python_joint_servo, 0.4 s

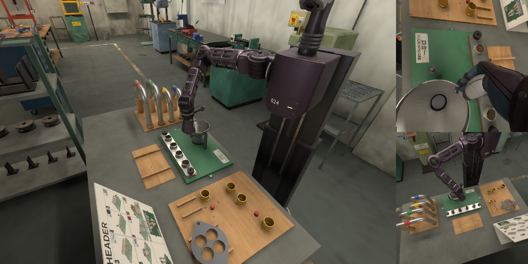R joints 76 88 -118 111 80 -47 -8, 258 -374 111, -49 -21 -84, 68 51 -53, 0, tips 14 33 104, 18 43 106, 5 43 105, -10 37 102, -24 40 92. Torso joints 761. Base. Camera 785 266 741, -53 -60 -60, -76 65 1
arm.servo_j([1.331, 1.539, -2.068, 1.945, 1.390, -0.823, -0.142])
arm.gripper.move(0.000)
arm.move_thumb(0.014, 0.033, 0.104)
arm.move_index(0.018, 0.043, 0.106)
arm.move_middle(0.005, 0.043, 0.105)
arm.move_ring(-0.010, 0.037, 0.102)
arm.move_little(-0.024, 0.040, 0.092)
torso.move(0.761)
base.move(0.000, 0.000, 0.000)

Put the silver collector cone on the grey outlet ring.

arm.servo_j([1.325, 1.534, -2.070, 1.937, 1.392, -0.814, -0.145])
arm.move_thumb(0.014, 0.030, 0.104)
arm.move_index(0.018, 0.046, 0.106)
arm.move_middle(0.006, 0.046, 0.105)
arm.move_ring(-0.010, 0.040, 0.101)
arm.move_little(-0.024, 0.044, 0.092)
